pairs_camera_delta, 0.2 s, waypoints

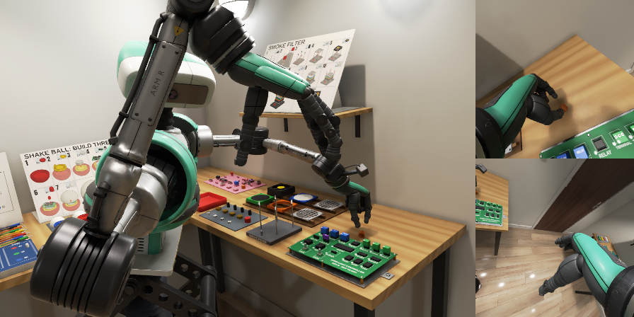R 63 -7 481, 9 97 21, 99 -10 4, 96, tips 15 -12 123, 21 106 124, 4 106 125, -13 107 122, -28 104 102. L 366 184 1055, 16 98 8, -79 17 -59, 15, tips 15 -26 125, 16 -68 126, 6 -44 75, -10 -40 66, -21 -39 59. Base. Camera 486, -9 -97 -21

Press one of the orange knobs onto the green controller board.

R: position x=+0 y=+0 z=+0 rotation rx=-0.1 ry=+0.0 rz=+0.0 | L: position x=+1 y=-4 z=+3 rotation rx=-6.1 ry=+11.4 rz=+0.7 thumb thumb_x=+0 thumb_y=+0 thumb_z=+0 index index_x=+0 index_y=+0 index_z=+0 middle middle_x=+0 middle_y=+0 middle_z=+0 ring ring_x=+0 ring_y=+0 ring_z=+0 little little_x=+0 little_y=+0 little_z=+0 | base forward=+0 left=+0 turn_left=+0.0
